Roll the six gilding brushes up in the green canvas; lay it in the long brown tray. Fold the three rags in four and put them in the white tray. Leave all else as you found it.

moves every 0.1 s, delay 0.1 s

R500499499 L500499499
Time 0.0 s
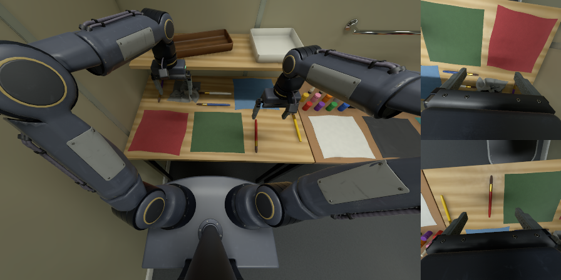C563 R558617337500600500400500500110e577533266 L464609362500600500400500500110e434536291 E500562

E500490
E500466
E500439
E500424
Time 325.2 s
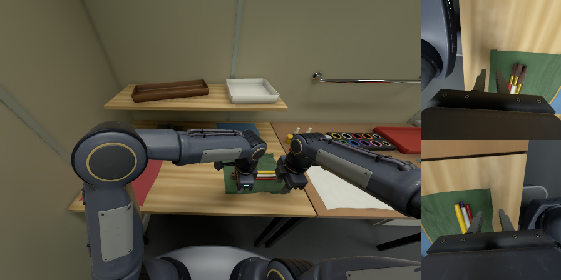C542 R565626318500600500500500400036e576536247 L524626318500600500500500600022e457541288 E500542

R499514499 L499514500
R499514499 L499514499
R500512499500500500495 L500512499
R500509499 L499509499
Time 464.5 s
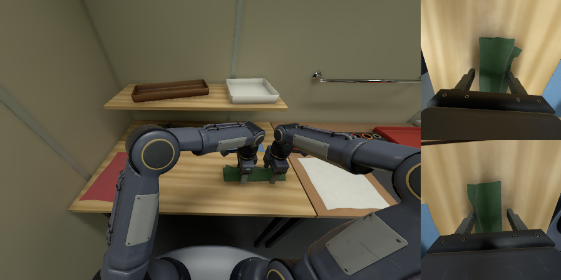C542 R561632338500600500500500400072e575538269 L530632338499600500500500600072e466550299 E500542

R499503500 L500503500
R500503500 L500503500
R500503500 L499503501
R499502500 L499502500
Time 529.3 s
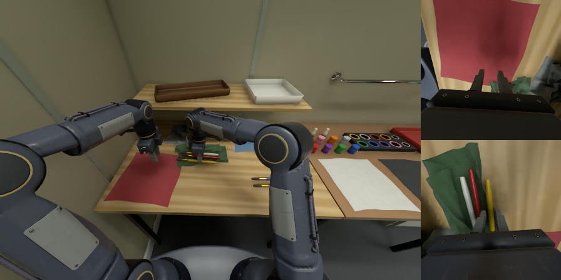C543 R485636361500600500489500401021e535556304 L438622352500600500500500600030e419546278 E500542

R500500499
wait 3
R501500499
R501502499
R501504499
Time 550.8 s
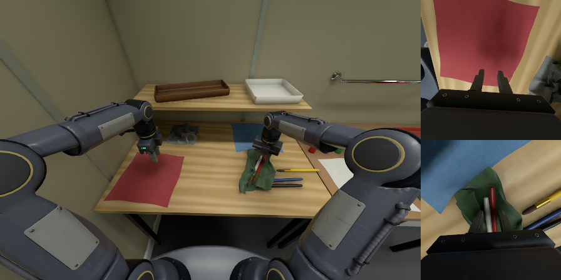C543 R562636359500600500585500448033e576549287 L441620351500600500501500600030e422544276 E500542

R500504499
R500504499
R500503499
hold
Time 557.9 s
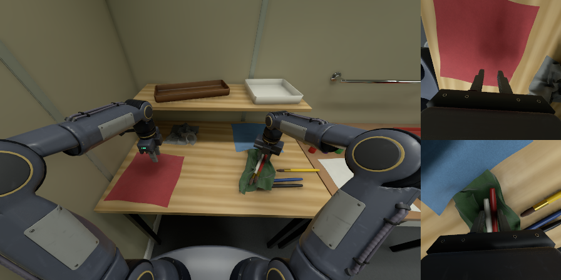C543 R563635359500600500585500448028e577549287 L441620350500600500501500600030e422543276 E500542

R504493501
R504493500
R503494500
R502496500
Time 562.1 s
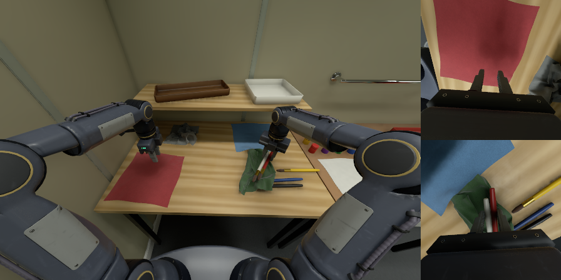C543 R568629357500600500580500440028e578547282 L441620350500600500501500600030e422544276 E500542

R513497483500513500500
R514498482500515500500
R514499481500515500500
R515499479500515500500
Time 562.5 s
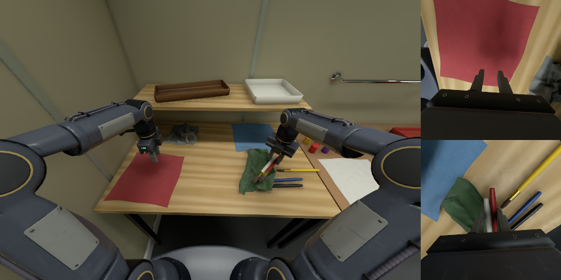C543 R573628351500600500569500427028e578545276 L441620351500600500501500600030e422544277 E500542

R515499478500515500500
R515499477500515500500
R515499477500515500500
R515499476500516500500
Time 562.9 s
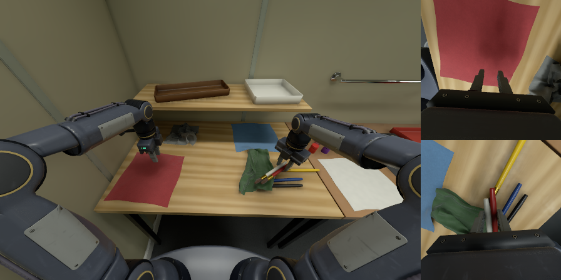C543 R580628341500600500548500412028e579542265 L441620351500600500501500600030e422544277 E500542

R513499476500515500500
R512500476499515500500
R510500477499513500500
R509501476500512500500
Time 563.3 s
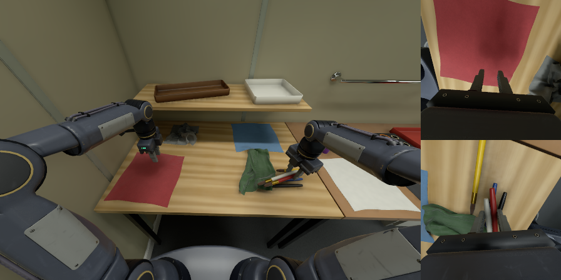C543 R586628331500600500527500404028e579541257 L441620351500600500501500600030e422544277 E500542

R508502474500510500500
R507504472500509500500
R506506474500509500500
R506507477500509500500
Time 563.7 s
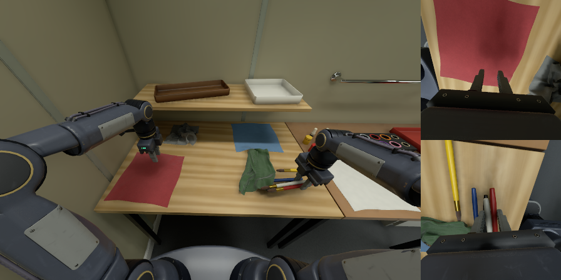C543 R589630320500600500512500401028e578540248 L441620351500600500501500600030e422544277 E500542

R505507483500508500500
R503508489500507500500
R502508493500505500500
R501509496
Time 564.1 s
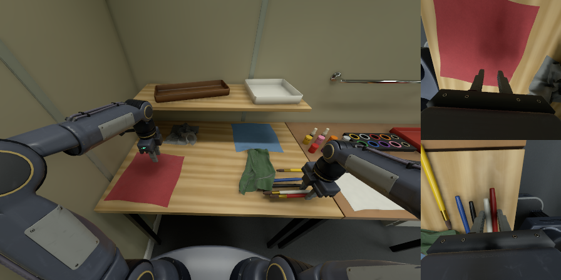C543 R591634314500600500501500400028e577540245 L441620351500600500501500600030e422544277 E500542

R501508498500501500500
R500507499
R500505499
R500504499
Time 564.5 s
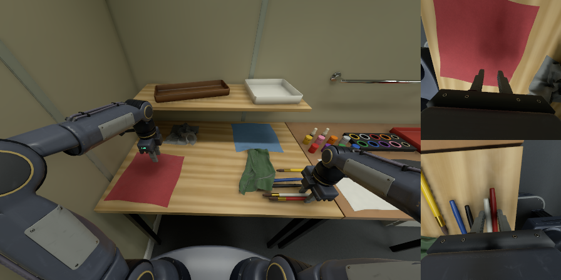C543 R591637313500600500499500400028e577540246 L441620351500600500501500600030e422544277 E500542

R500503499
hold
R500500499
R500500499
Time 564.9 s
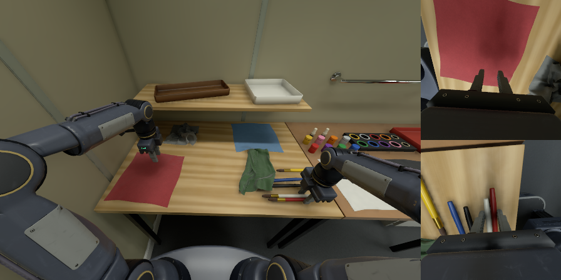C543 R591638313500600500499500400028e577540247 L441620351500600500501500600030e422544277 E500542

hold
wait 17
R500499499500500500510 L508500498500498500506
L518500496500495500500
R500500500 L529499493500491500500
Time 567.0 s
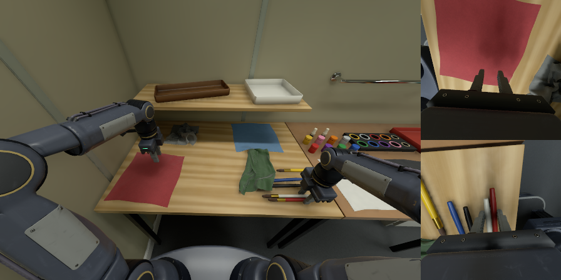C543 R591638313500600500499500400028e577540247 L445620350500600500497500600030e423543277 E500542

L537499490500487500500
L544499489500485500500
R500499499 L544499489500485500500
R500498499 L545500487500485500500
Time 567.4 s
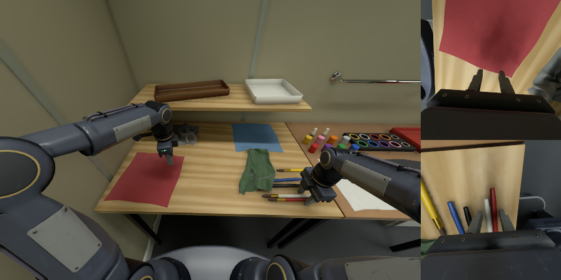C543 R591639313500600500499500400038e577540247 L462620346500600500477500597036e427543278 E500542

R499497499 L545500486500484500500
R499495499 L544499486500484500500
R500492499 L542500486500484499500
R500489500 L543500485500485499500
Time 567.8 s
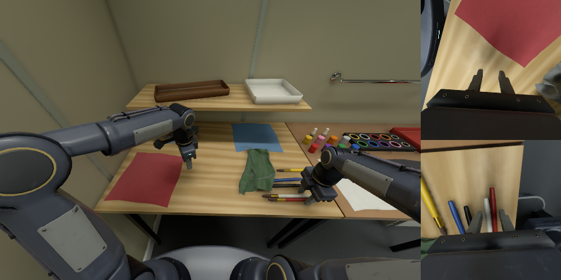C543 R591637313500600500499500400038e577540246 L481620340500600500455500589036e433542281 E500542

R500487500 L543501484500485500500
R500486503 L544503482500485500500
R500484506 L543504482500486499500
R501482509 L543505481500486499500
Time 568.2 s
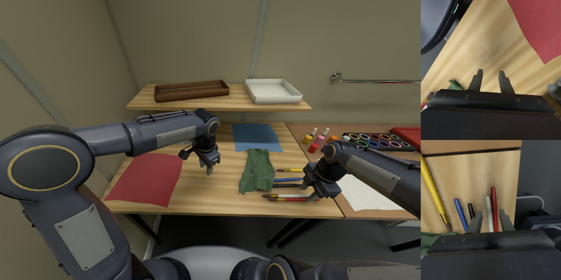C543 R591631315500600500499500400038e577540244 L500621333500600500437500577036e442542284 E500542

R501482511 L542506481500486500500
R501483511 L540507481500485500500
R501486509 L536507483501485500500
R501490506 L530507486501485499500
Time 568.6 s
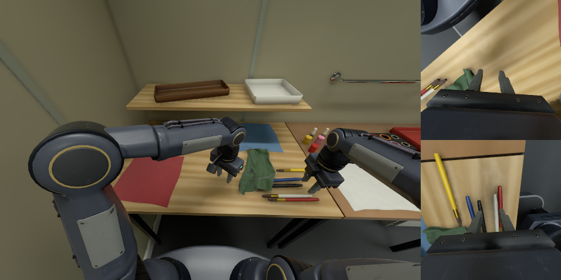C543 R592624319500600500499500400038e577540246 L517624325499600500422499562036e453543285 E500542

R500493504 L526506488500486499500
R499496502 L520506491500490499500
L516506492500494500500
L514507493500496500500
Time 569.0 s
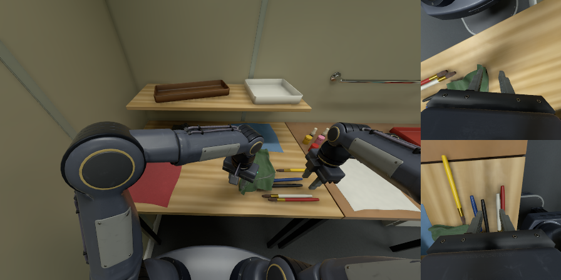C543 R592622320500600500499500400038e577540247 L526627321500600500413499549036e461544286 E500542

L513507495500497500500
L510506496500497499500
L508506496500497499500
L504505497
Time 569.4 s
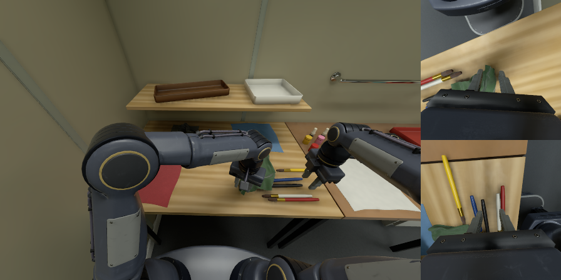C543 R592622320500600500499500400038e577540247 L531630319500600500411500545036e465545287 E500542

L502504498500499500500
L500503499500499500500
L500501499500499500500
hold
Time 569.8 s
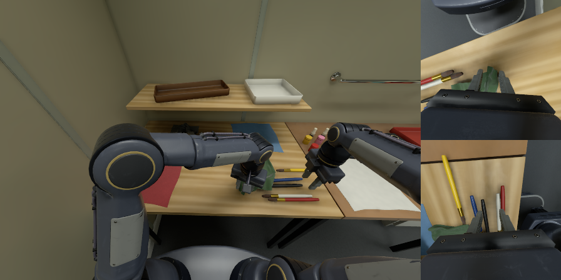C543 R592622320500600500499500400038e577540247 L532632319500600500410500543036e466545287 E500542

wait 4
L498499500
hold
hold
hold
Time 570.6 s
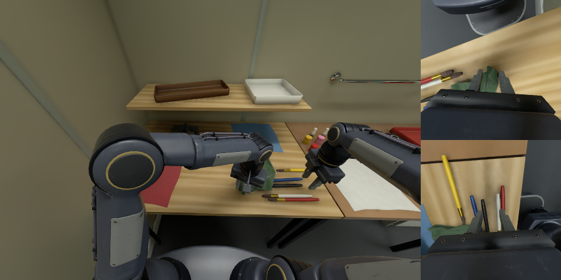C543 R592622320500600500499500400038e577540247 L532632319500600500410500543036e466545287 E500542

L498501498500498500497
L498502497500495500500
L499503497501492500500
L499504497501490500500
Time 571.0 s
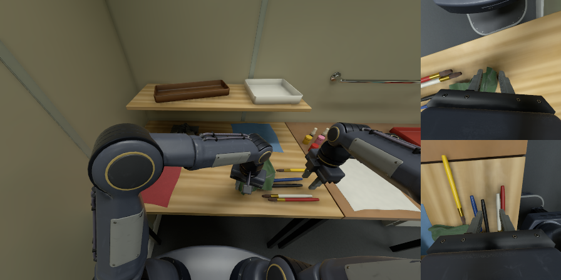C543 R592622320500600500499500400038e577540247 L532633319500600500407500537036e466545286 E500542

L498505496500489500500
L498506496500488500500
L499505497500490499500
L499505498500492500500
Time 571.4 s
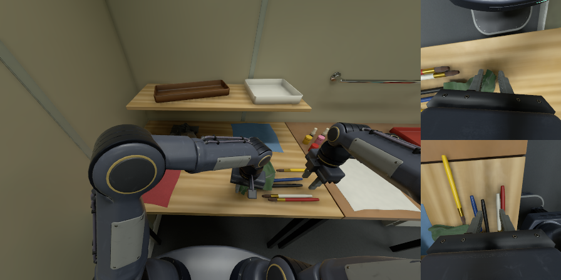C543 R592622320500600500499500400038e577540247 L531635317500600500402500522033e467545285 E500542

L499505499500495500500
L499506499500497500500
L499505499
L499505499500499500500
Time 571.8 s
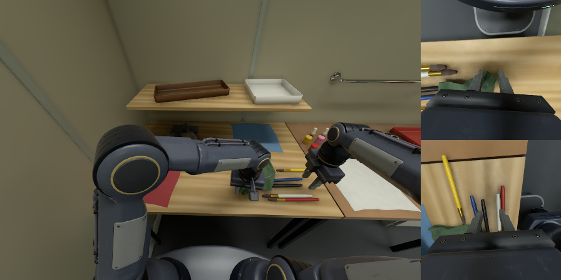C543 R592622321500600500499500400038e577540247 L531638317500600500401500516033e468545285 E500542

L499504499
L499503500500499500500
hold
L500501499
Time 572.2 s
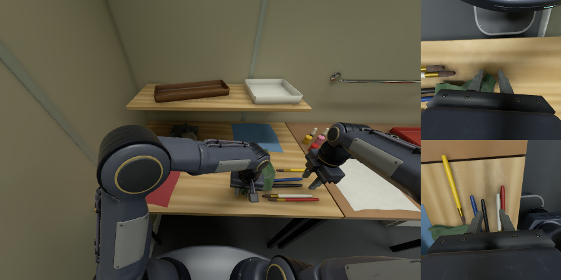C543 R592622320500600500499500400038e577540247 L531639317499600500401499515033e469545286 E500542

hold
hold
L499500499500500500497
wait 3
L499500499500500500497
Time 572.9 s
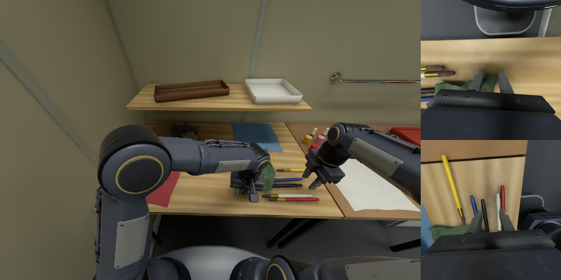C543 R592622320500600500499500400038e577540247 L531640317500600500401500515030e469545286 E500542

L499500499500500500497
L499500499500500500497
hold
L499500499500500500497
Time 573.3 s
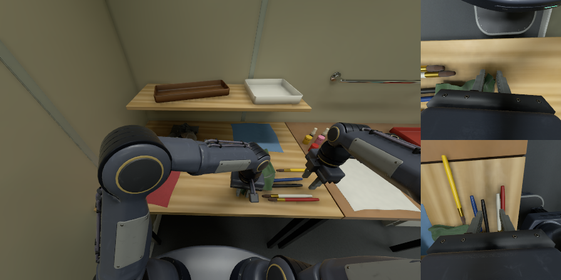C543 R592622321500600500499500400038e577540247 L531640317500600500401500515025e469545286 E500542

hold
L499500499500500500497
hold
L498500500500500500497
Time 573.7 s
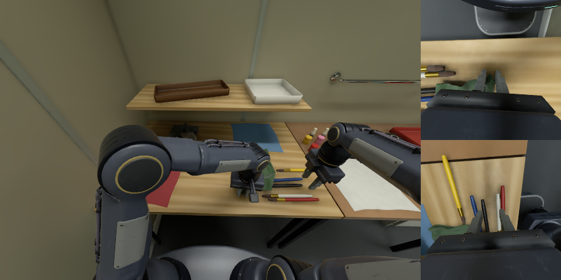C543 R592622321500600500499500400038e577540247 L531640317500600500401500515020e469545286 E500542

hold
L499500500500500500497
hold
L499500499501500500497
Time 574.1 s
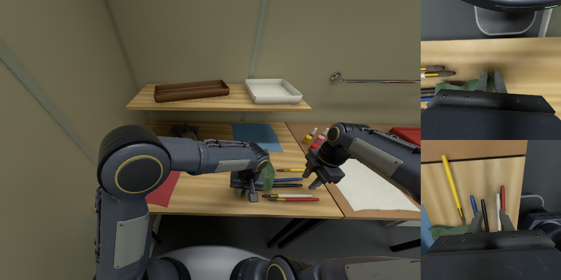C543 R592622321500600500499500400038e577540247 L531640317500600500401500515014e469545286 E500542

hold
L499499499500500500497
hold
L499500499500500500497
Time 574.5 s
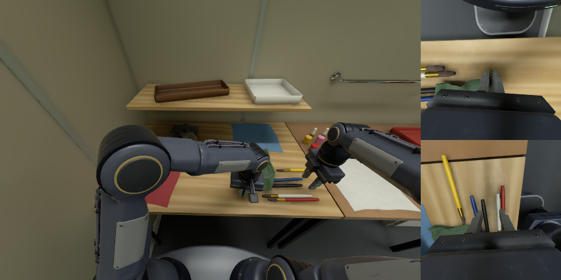C543 R592622321500600500499500400038e577540247 L531640317500600500401500515007e469545286 E500542

hold
hold
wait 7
L500498499500500500497
L499497499
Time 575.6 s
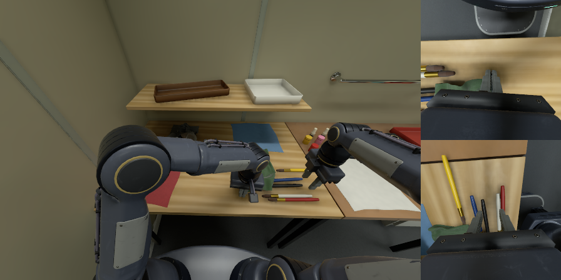C543 R592622320500600500499500400038e577540247 L531640317500600500401500515002e469545286 E500542

L499495500
L498492500500500500504
L498490501
L498490501
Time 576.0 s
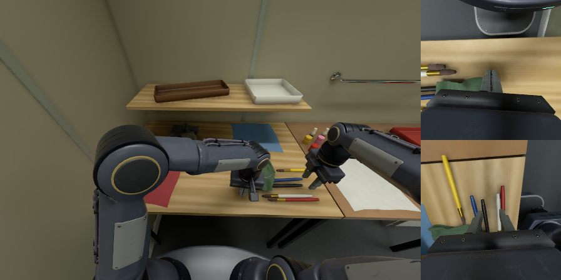C543 R592622320500600500499500400038e577540247 L531637318500600500401500515002e468545285 E500542

L497490501500502500500
L495489501500503500500
L493488501500504500500
L492488501500505500500
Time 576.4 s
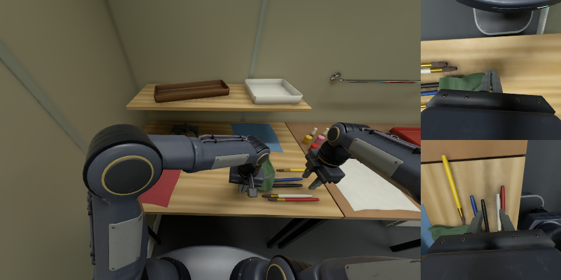C543 R592622320500600500499500400038e577540247 L529632318500600500402500519002e465544284 E500542

L491489502500506500500
L490489503500505500500
L491490502500504500500
L492491501500503500500
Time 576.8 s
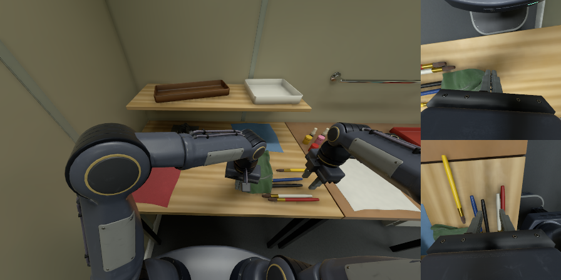C543 R592622321500600500499500400038e577540247 L525628320500600500403500526002e461543284 E500542

L494494501500502500500
L496496501
L498498500501501500500
hold
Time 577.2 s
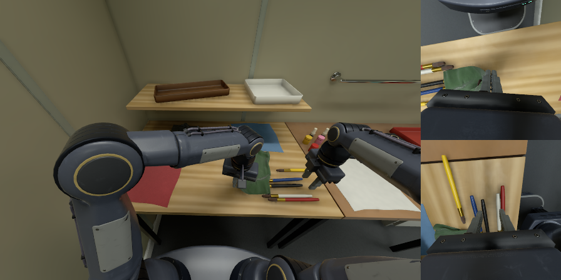C543 R592622320500600500499500400038e577540247 L524626320500600500404500528002e460542283 E500542

hold
L496499500500502500500
L492499500500504500500
L488500501500506499500
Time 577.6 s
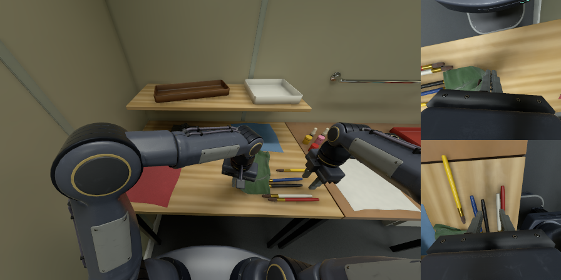C543 R592622321500600500499500400038e577540247 L523626321499600500405499531002e459542283 E500542

L485500502500508500500
L483499503500509500500
L482499503500509500500
L481499504500510500500
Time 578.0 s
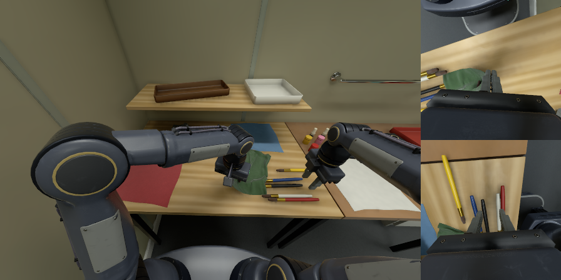C543 R592622320500600500499500400038e577540247 L516626322500600500410500543002e453541283 E500542

L481499504500510500500
L482500504500510500500
L481499503500510500500
L481499503500510500500
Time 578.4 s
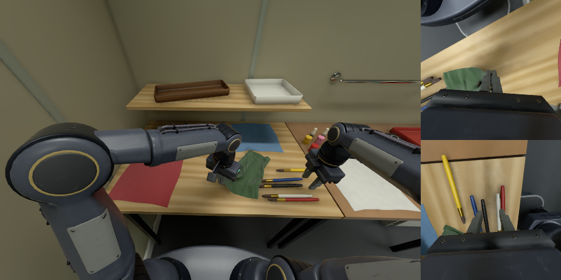C543 R592622320500600500499500400038e577540247 L509626324500600500416500555002e449541282 E500542

L482499504500510500500
L482500504500510501500
R500499499 L482500504500510501500
L482499504500510500500
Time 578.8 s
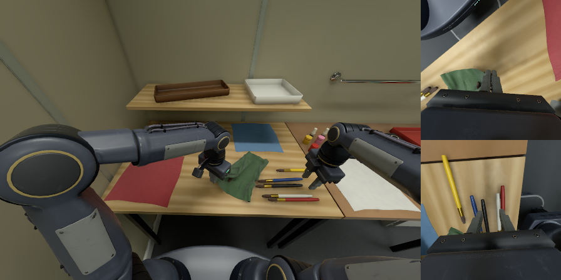C543 R592622320500600500499500400038e577540247 L501626326499600500427500568002e443541281 E500542

L482500505500510500500
L482500505500510500500
L482500504500510500500
L482500504500510500500
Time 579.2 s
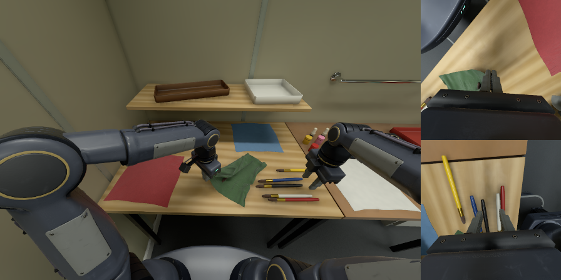C543 R593622320500600500499500400038e577540247 L493626329500600500438500578002e438541280 E500542

L482500504500510500500
L482501505500510500500
L482501505500510500500
L483500505501510500500
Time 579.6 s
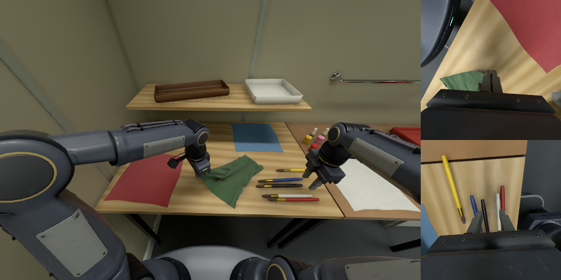C543 R593622320500600500499500400038e577540247 L486627331500600500450500587002e434541279 E500542

L483500505501509500500
L482501505500510500500
L482501505500510500500
L482501506500510500500
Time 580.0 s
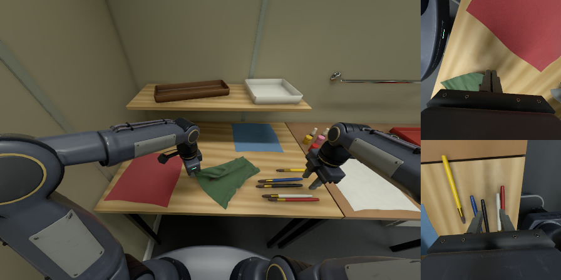C543 R593622320500600500499500400038e577540247 L478627334500600500464500593002e431541277 E500542

L483501506500510500500
L484502505500509500500
L485501505500508501500
L487501504500507501500
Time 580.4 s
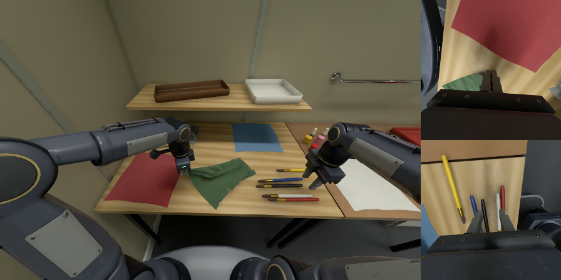C543 R593622320500600500499500400038e577540247 L471628336500600500477500597002e429542277 E500542

L490501503500506500500
L492500502501504500500
L495500501501502500500
L498500500500501500500
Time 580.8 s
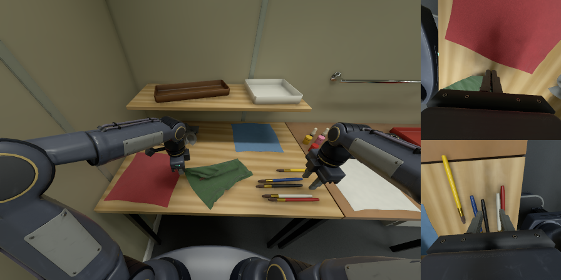C543 R593622320500600500499500400038e577540247 L468629338500600500483500599002e428542277 E500542

hold
L500499499
hold
R498499500500500500490
R493499503500499500500
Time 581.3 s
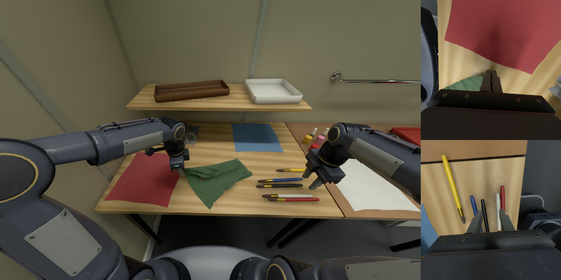C543 R593622320500600500499500400038e577540247 L468629338500600500483500599002e428542277 E500542

R486499506500498500500
R476500510500496500500
R468500514500495500500
R465499517500494500500
